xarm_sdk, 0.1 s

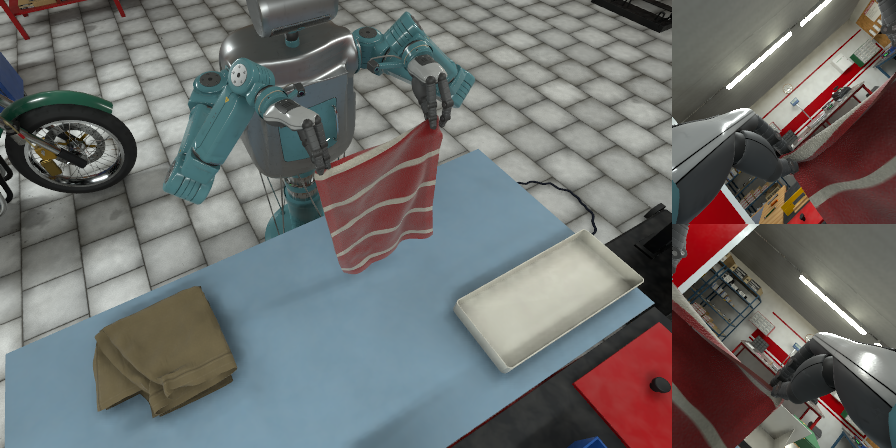R 571 -149 482, 66 11 -74, 73 12 67, 0, tips 13 38 125, 21 45 124, 2 48 125. L 571 101 482, 66 -12 -74, -73 13 -67, 0, tips 15 -36 125, 22 -50 126, 2 -49 125. Base. Camera 1015 -347 956, -53 26 -81, 47 88 -2
right.set_servo_cartesian([570.7, -149.5, 481.9, 138.0, -0.1, 99.7])
right.set_gripper_position(0)
right.move_thumb(12.6, 37.5, 125.1)
right.move_index(20.8, 44.6, 123.7)
right.move_middle(2.3, 47.6, 125.3)
left.set_servo_cartesian([571.4, 100.8, 481.6, -137.8, 0.1, -100.3])
left.set_gripper_position(0)
left.move_thumb(15.0, -36.3, 124.9)
left.move_index(22.0, -50.4, 125.7)
left.move_middle(2.2, -48.8, 124.8)
base.move(0.0, 0.0, 0.0)

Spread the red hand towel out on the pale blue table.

right.set_servo_cartesian([570.1, -148.3, 482.4, 138.0, 0.0, 99.7])
right.move_thumb(18.2, 69.0, 110.7)
right.move_index(18.5, 28.6, 115.5)
right.move_middle(5.0, 36.7, 119.6)
left.set_servo_cartesian([570.8, 102.1, 482.0, -137.7, 0.1, -100.3])
left.move_thumb(19.2, -67.7, 110.7)
left.move_index(18.3, -28.8, 115.0)
left.move_middle(4.6, -40.0, 119.9)
base.move(1.9, -46.0, -0.1)
